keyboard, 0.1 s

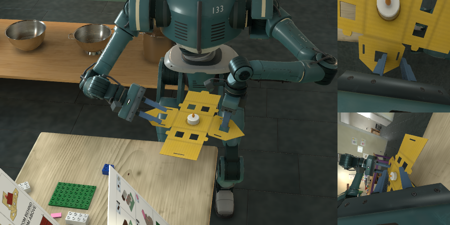R -53 1002 1252, 90 37 -22, -43 79 -44, 29. L 160 1069 1303, -16 99 5, 29 -1 96, 37. Camera 1967, -2 62 78, 100 3 0

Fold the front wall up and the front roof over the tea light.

R> a3 f1 s5 i3 e1 l3 x4 L> x9
